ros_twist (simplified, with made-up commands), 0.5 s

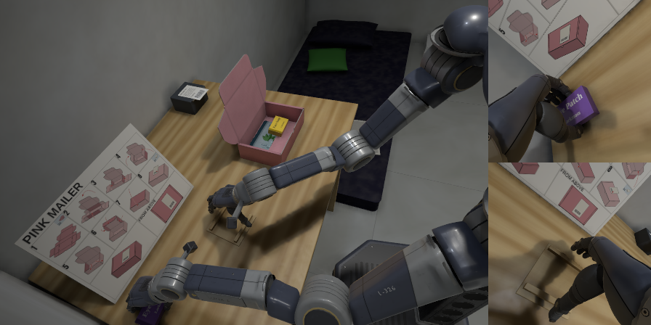R 605 41 824, 1 0 -100, 96 -26 1, 96, tips 15 -19 120, 21 109 122, 3 111 123, -13 108 120, -27 104 103. L 746 308 797, 6 20 -98, -99 12 -3, 53, tips 15 -14 124, 21 -82 125, 4 -83 125, -13 -84 122, -28 -87 109. Base. Camera 355 461 1613, 24 -61 -76, -97 -21 -14

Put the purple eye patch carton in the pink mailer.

right_twist: {linear: {x: -0.117, y: -0.158, z: 0.065}, angular: {x: -0.07, y: -0.18, z: 0.44}}
right_gripper: {position: 0.096}
right_thumb: {thumb_x: 0.000, thumb_y: 0.000, thumb_z: 0.000}
right_index: {index_x: 0.000, index_y: 0.002, index_z: -0.001}
right_middle: {middle_x: 0.002, middle_y: 0.000, middle_z: -0.002}
right_ring: {ring_x: 0.000, ring_y: 0.002, ring_z: -0.001}
right_little: {little_x: -0.001, little_y: 0.003, little_z: -0.002}
left_twist: {linear: {x: -0.001, y: -0.001, z: 0.003}, angular: {x: 0.00, y: 0.00, z: 0.00}}
left_gripper: {position: 0.036}
left_thumb: {thumb_x: 0.002, thumb_y: -0.022, thumb_z: -0.005}
left_index: {index_x: -0.001, index_y: 0.005, index_z: -0.001}
left_middle: {middle_x: 0.000, middle_y: -0.005, middle_z: -0.002}
left_ring: {ring_x: 0.000, ring_y: 0.000, ring_z: 0.000}
left_little: {little_x: 0.000, little_y: 0.005, little_z: 0.000}
cmd_vel: {linear: {x: 0.000, y: 0.000}, angular: {z: 0.000}}
